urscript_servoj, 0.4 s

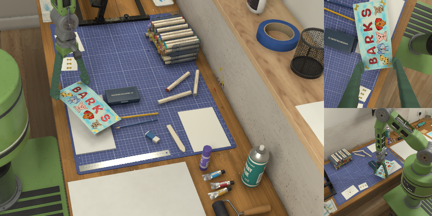R joints 62 49 131 8 0 -97, 247 -335 66, 0 0 -100, -45 89 0, 119. Torso joints 104. Camera -1093 -233 1306, 66 -24 -71, -27 -96 8
servoj([1.0844, 0.8625, 2.2873, 0.1428, -0.0081, -1.6976])
rq_move(38)
set_torso([0.104])

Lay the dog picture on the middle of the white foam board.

servoj([1.1787, 0.8690, 2.2494, 0.2447, 0.0203, -1.5906])
rq_move(55)
